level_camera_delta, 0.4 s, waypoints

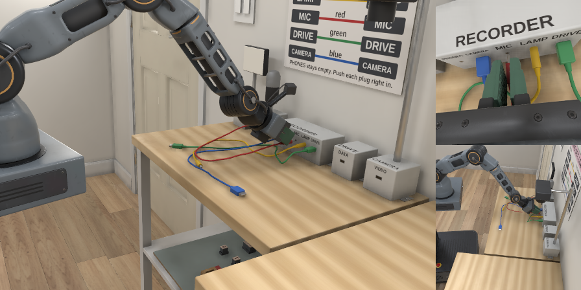R 187 350 1088, 69 57 45, 50 6 -86, 8. Base. Camera 1207, 1 33 94, 100 -3 0

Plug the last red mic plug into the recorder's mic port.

R509500506500500500492 B500500500
